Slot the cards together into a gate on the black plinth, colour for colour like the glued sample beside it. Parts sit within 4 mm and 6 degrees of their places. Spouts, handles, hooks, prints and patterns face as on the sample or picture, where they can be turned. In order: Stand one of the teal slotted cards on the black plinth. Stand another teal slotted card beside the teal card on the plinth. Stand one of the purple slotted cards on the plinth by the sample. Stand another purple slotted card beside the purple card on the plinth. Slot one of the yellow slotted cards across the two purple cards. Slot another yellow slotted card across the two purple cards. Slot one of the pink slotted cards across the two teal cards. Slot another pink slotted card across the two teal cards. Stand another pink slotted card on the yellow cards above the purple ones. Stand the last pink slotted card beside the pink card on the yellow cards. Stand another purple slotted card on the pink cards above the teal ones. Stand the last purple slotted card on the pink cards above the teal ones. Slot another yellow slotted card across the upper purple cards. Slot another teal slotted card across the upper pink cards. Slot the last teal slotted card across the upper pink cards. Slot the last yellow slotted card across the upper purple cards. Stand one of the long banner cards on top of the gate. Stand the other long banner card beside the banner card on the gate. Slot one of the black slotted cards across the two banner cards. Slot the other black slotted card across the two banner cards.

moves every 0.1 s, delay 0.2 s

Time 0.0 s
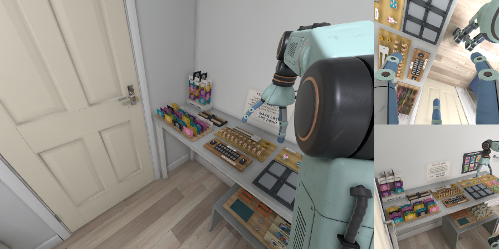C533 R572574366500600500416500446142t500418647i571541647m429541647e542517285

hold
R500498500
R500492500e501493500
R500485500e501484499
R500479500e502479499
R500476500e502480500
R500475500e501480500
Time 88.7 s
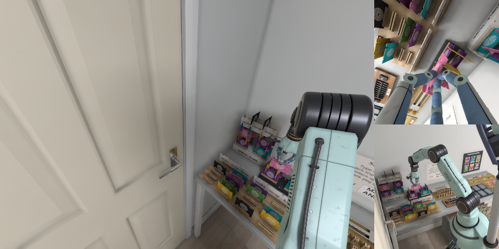C533 R617639386500600500575500566000t500492646i505504645m495504645e570540319

R517500531501500500500
R510507518
R505514508
R501512502
R500507500
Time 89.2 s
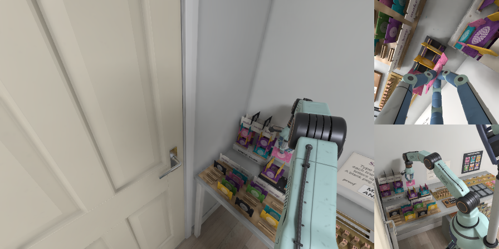C533 R626640402499600500576501565000t500492646i505504645m495504645e580558330

R500503500
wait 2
R500500500
hold
R502501500501500502500
R505502500502501503500
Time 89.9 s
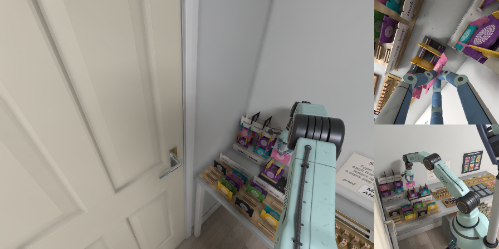C533 R627643402499600500576500565000t500492646i505504645m495504645e580560331

R505503501502501503500
R502504501502500502500
R500505500
R500505500
R500505501
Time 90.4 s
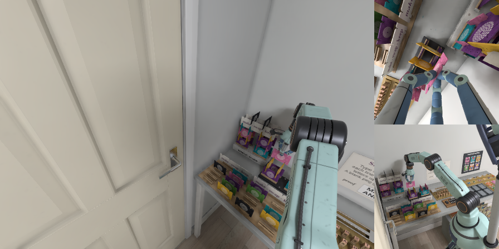C533 R628644402495600503576501565000t500492646i505504645m495504645e582561331

R500504501
R500504500
R500504500
R500504500
R500504500
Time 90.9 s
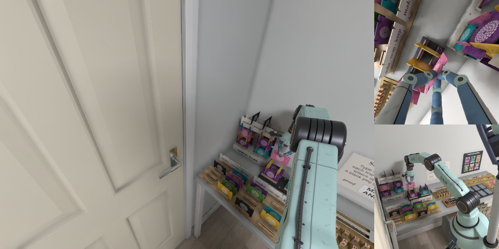C533 R628647402495600504576501565000t500492646i505504645m495504645e583562331

R499504499499500501500
R499504499
R499505499499500501500
R499505499
hold
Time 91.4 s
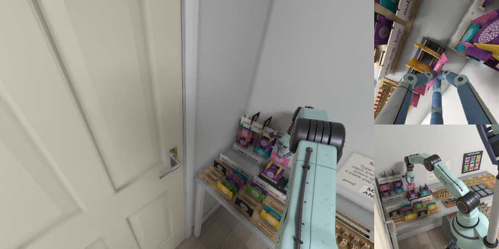C533 R628649402494600503576503565000t500492646i505504645m495504645e583564332

hold
R500500500
hold
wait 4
Rt500514492i483490488m517489488
R500499500t500501499i498499499m502499499
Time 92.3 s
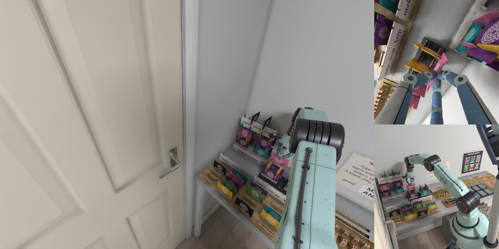C533 R628650402494600502576503565000t500492646i505504645m495504645e583564332

R500498500t500498500i502501500m499501500
R500498500t500497500i503502500m497502500
R500497500t500492500i508504500m492504500
R500494500t500485499i512506500m488506500
R500486500t500489500m489505501
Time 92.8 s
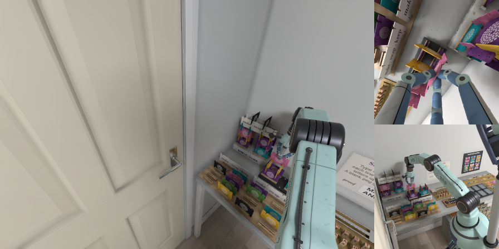C533 R627649402494600502576503565007t500487646i509506646m491506646e583563332

R499481499t500495500
R491483497i504502501
R482489495m498501500
R469497492500500499500
R459505490500500498500
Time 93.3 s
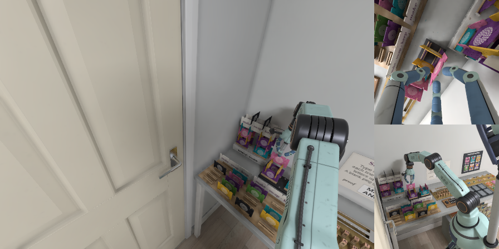C533 R625641401494600502576503565029t500476646i519511646m481511647e581559330

R454510488500499498500
R453513488500499498500
R452516487500499498500
R452517487500499498500
R452517488500500498500
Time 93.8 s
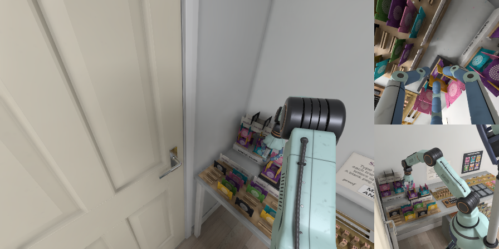C533 R599647395498600503575499566031t500476646i520512647m480512647e564543325

R453517488500500498500
R455518488500499498500
R457519489
R463519491500500499500
R473517493
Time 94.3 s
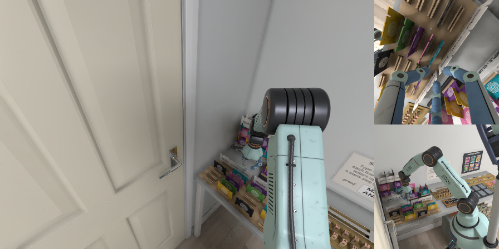C533 R576656389502600503574496567031t500476646i520512647m480512647e553539323

R487514496
R496512499
R500507500
hold
hold
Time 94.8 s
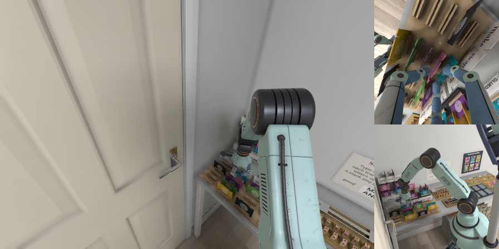C533 R566664386503600503575496567031t500476646i520512647m480512647e548540325

R501505500t500504500i495497500m504498500
R501510501
R501513501t500504500i495497500m504498500
R500513501t500504500i495497500m504497500
R500511500t500504500i495497500m504497500
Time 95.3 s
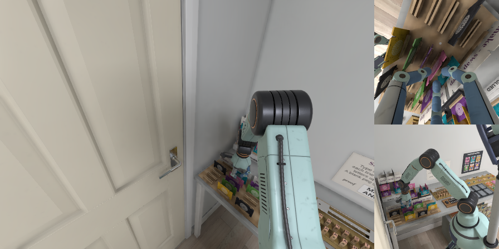C533 R567667387503600503575496566023t500480646i516509647m483510647e548541326

R500507500t500504500i495497499m504497500
Rt500504500i495497499m505498500
Rt500504500i495497500m505498500
Rt500504500i496498500m505498500
R500499500t500504500i496498500m505497500
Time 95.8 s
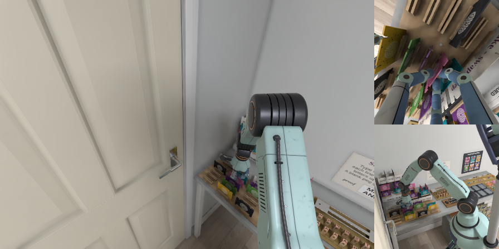C533 R567671387503600503575496567008t500487646i509505647m489506647e549544328

R500494500t500505500i496497500m505497500
R501487500t500500499i499499499m503498499
R503475500t500509495i487492491m512492492
R508464501t500519488i476486480m523486481
R519460503499499501500t500525483i469482472m530483472
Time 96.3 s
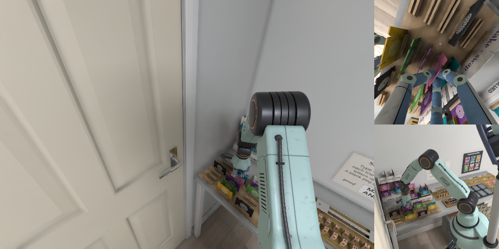C533 R567665387503600503575496566001t500489646i506503647m494504647e548540325

R531461505t500524484
R541466506499500501500
R546471506499501501500
R548476507m528484474
R550480507499500501500
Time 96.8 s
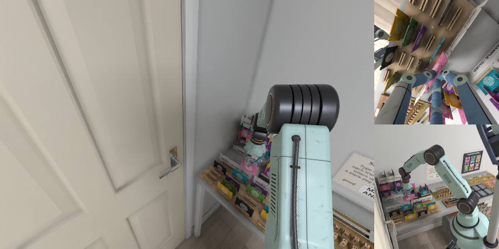C533 R585645389501600502575498567000t500491645i505503645m495503645e555536320

R551483507
R550486507499500500500
R542494506
R532502505
R518510503500500500500
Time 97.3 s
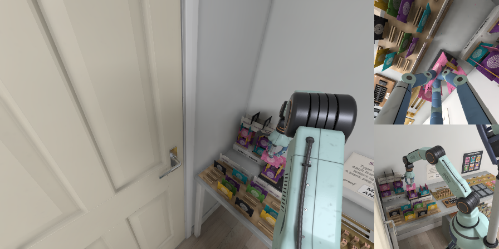C533 R611637392499600500575500567000t500491645i505503645m495503645e569543323

R507515501
R501513501
R499508500
R500504500
R500501500
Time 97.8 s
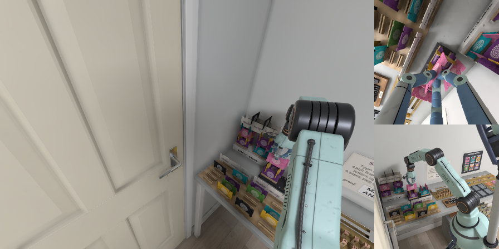C533 R616642393499600500575500567000t500491645i505503645m495503645e573547325

hold
hold
R501501500
R502502501500501499500
R502503502500501498500
R501504502
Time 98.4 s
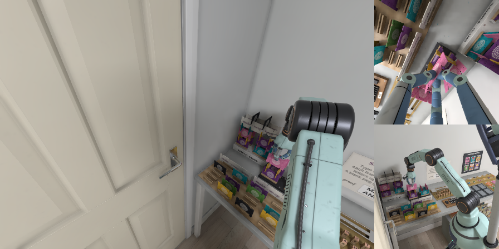C533 R617643393500600500575500566000t500491645i505503645m495503645e573547325

R500506501
R500506500501501500500
R500505500
R500504500500500500500
R500505500
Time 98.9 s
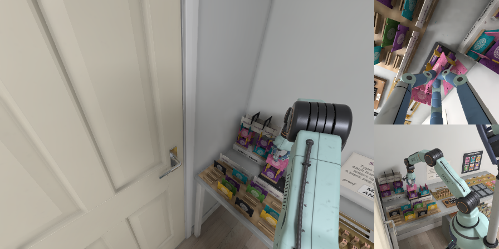C533 R617646394501600501576498565000t500491645i505503645m495503645e573548326

R500505500
R500504499
R500504499
R500504499499500501500
R499505499
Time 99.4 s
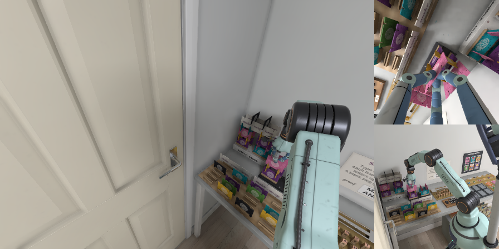C533 R617648394501600501576499566000t500491645i505503645m495503645e573549327

R500504499
hold
R500501500
hold
hold
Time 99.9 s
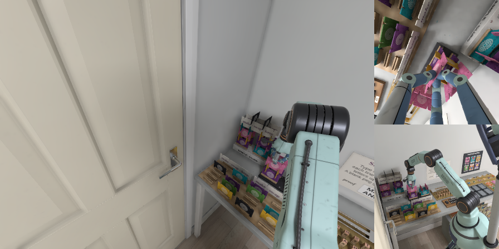C533 R617650393500600500575500566000t500491645i505503645m495503645e574550327

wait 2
R500500500t500512494i484491489m516491489
R500499500t500499500i499500500m501500500
R500499500t500498500i502501500m498501500
R500498500t500496499i503502499m497502499
R500496500t500495500i506503500m494503500
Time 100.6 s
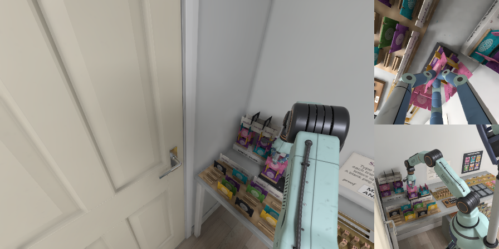C533 R617650393500600500575500566001t500489646i506504646m494504646e573550327

R500493500t500494500i506503500
R500487500t500498501i505503501m495503501
R499482499
R495484496
R490490491
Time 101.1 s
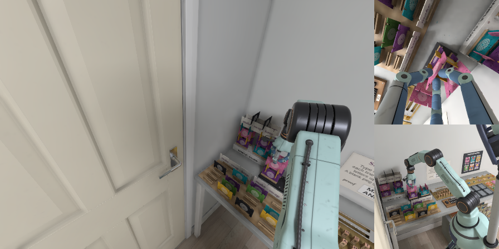C533 R617646393500600500576500566014t500483646i512507646m488507646e573549326

R483500485
R476510479501500499500
R471519475501499499500
R469524473501499499500i501500500
R469528472501499499500
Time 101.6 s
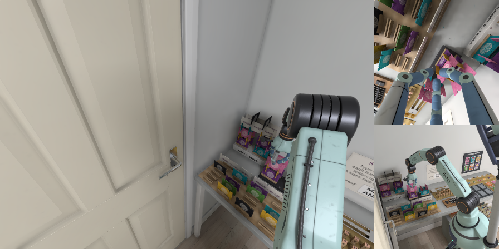C533 R608645386501600501575498566015t500484646i513508646m486508647e566539320

R471528474501499499500
R476526479
R483522485
R491518492500500500500
R497513498
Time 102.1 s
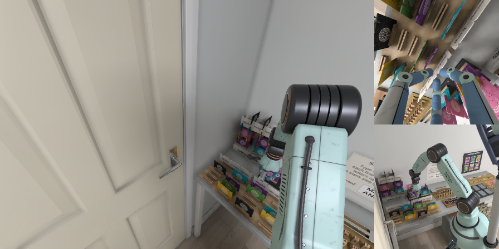C533 R594658373503600503574496567016t500484646i514508646m486508647e560535318

R500507500
hold
hold
hold
R501505501
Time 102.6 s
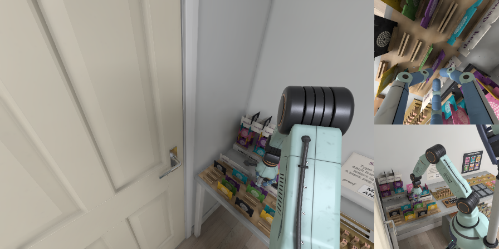C533 R592664371503600503574496567016t500484646i514508646m486508647e560537319

R501510501
R501513501
R500513500
R500511500
R500507500
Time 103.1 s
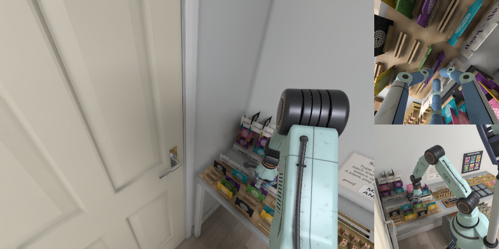C533 R592669372503600503574496567016t500484646i514508646m486508647e561539321

hold
hold
hold
Rt500505500i496498500m504498500
hold
Rt500505500i496498500m504497500
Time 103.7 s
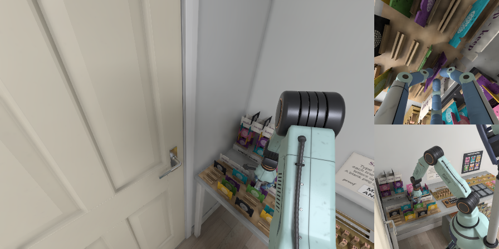C533 R592671372503600503574496567016t500484646i514508646m486508647e562540323

Rt500505500i496498500m504497500
Rt500505500i496498500m504497500
Rt500499500i495497500m505497500
Rt500505497i494496496m507496496
Rt500515491i483489487m518489487
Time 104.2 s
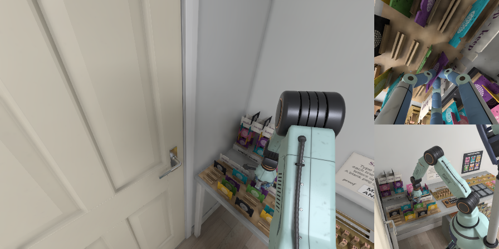C533 R592671372503600503574496567004t500490647i508505647m492505648e562540323

Rt500525484i475485478m526484477
Rt500526482i473483475m528483474
R500498500t500525483i473483475m527483475
R500493500m528483474
R501484500t500524484
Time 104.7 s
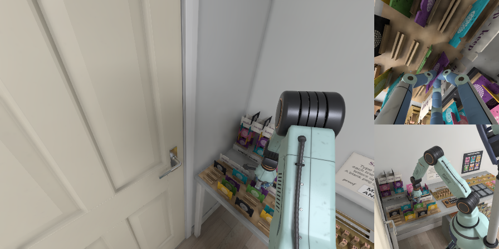C533 R592671372503600503574496567000t500492645i505504645m495504645e562540323

R501473500
R505464501500501501500
R512457501
R522457502499500501500
R530461504
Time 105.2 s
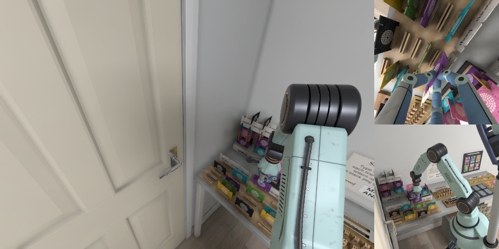C533 R594657372502600503575496566000t500492645i505504645m495504645e560535317

R537466505
R541471505499500500500
R544477505499499501500
R547481506
R549484506
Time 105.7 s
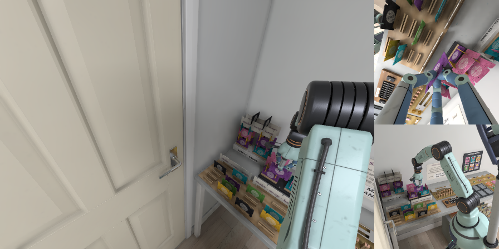C533 R612638374501600502575498567000t500492645i505504645m495504645e565532312

R549488506499500500500
R548493505
R545501505
R536510504500500500500
R523520503
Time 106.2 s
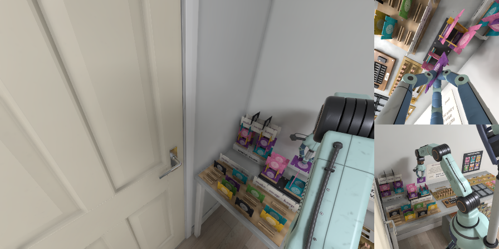C533 R641631377500600501574500567000t500492645i505504645m495504645e583544316

R512523502
R505520501
R501514501
R499510500
R500505500
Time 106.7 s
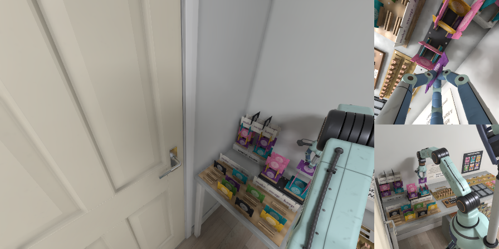C533 R648641378499600500574500567000t500492645i505504645m495504645e589551319

hold
hold
hold
R500501500499500500500
R500503500498501499500
R500505500
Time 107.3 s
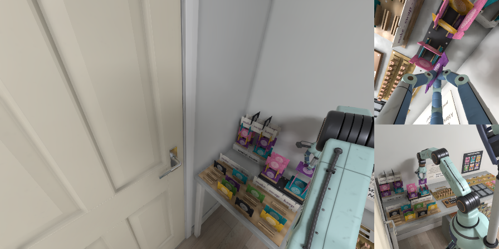C533 R648643378500600500574500567000t500492645i505504645m495504645e589552320

R501505500
R501505500
R500505500
R500505500
R500504500
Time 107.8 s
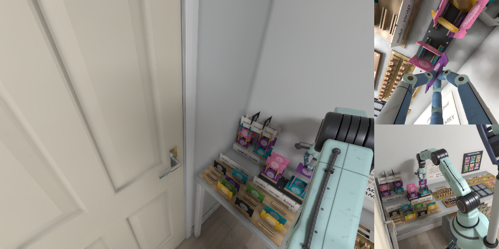C533 R648645378501600499575500567000t500492645i505504645m495504645e589553321

R500504500
R500503500
R500503500499500500500
R500504500
R501505501499500501500
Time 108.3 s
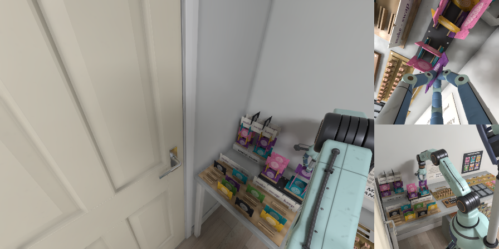C533 R648647378501600499575500567000t500492645i505504645m495504645e590554321

R501505501
R501504501
hold
hold
hold
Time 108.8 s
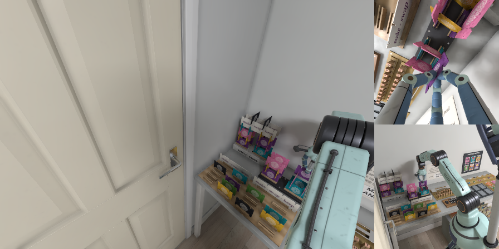C533 R648650378500600497575502566000t500492645i505504645m495504645e591556322

Rt500513493i485491489m515491489
R500499500t500501500i499500500m501500500
Rt500498500i502501500m498501500
R500498500t500496500i503502500m497502500
R500496500t500495500i505502500m495502500
R500493500t500494500i505502501m494502501
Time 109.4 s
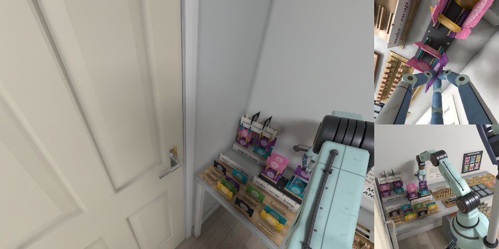C533 R648649378500600497575502567002t500490647i507506646m493505646e591556322

R500487500t500497500i504501501
R498481500i503501501m497501500
R488483500
R477488500
R464495501
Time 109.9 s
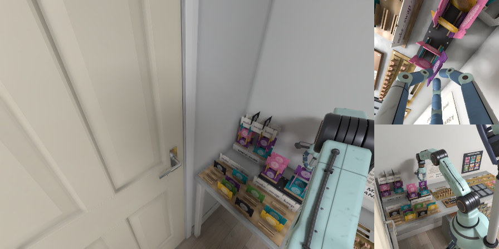C533 R648644378500600497575502566014t500484646i512508646m487508647e590554321

R454500502
R450504502501500500500
R449507501
R450508501501500500500
R449509502501500499500
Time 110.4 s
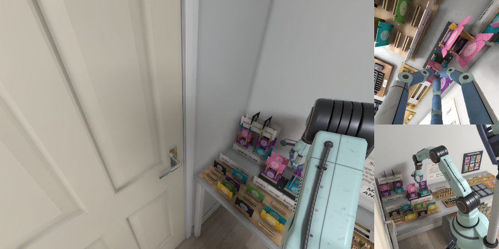C533 R628642379500600498575501567015t500484646i513508647m487508646e577543319

R450510502501500499500
R449510501501500500500
R450511501501500500500
R450512502501500500500
R450512502501500500500
